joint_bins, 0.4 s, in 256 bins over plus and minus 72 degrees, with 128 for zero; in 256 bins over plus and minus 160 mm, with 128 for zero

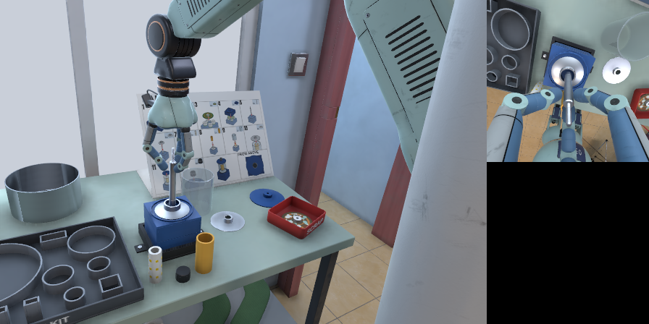R joints -19 27 91 -2 58 121, 499 174 202, 0 0 -100, -17 -98 0, 16, tips 0 -17 145, 13 9 146, -12 8 145. Torso joints 309. Camera -107 358 503, 79 -46 -41, -46 -88 10

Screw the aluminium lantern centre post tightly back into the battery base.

128 128 128 128 128 37 36 128 127 128 129 129 129 126 129 128 128
